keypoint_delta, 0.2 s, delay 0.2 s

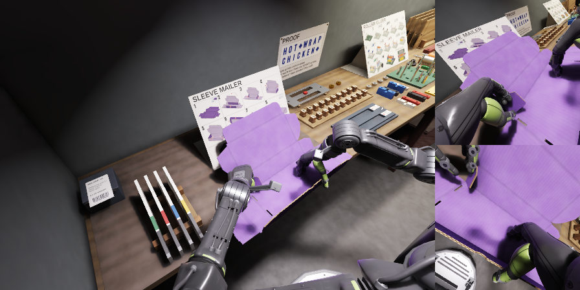R 293 656 497, 15 95 -29, -56 32 77, 88, tips 15 -5 124, 21 98 125, 4 98 124, -13 99 122, -28 100 105. L 74 631 461, 27 93 23, 4 23 -97, 19, tips 15 -30 125, 21 -64 126, 4 -64 125, -12 -65 122, -28 -67 109. Base. Camera 1495, -5 69 73, 100 7 0

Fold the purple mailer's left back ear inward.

R499514503510489488502504498t500501501i500504500m501525497r500500500l500500500 L517498500484505504479501512t500500500i500499499m500499500r500500500l500500500 B500500500
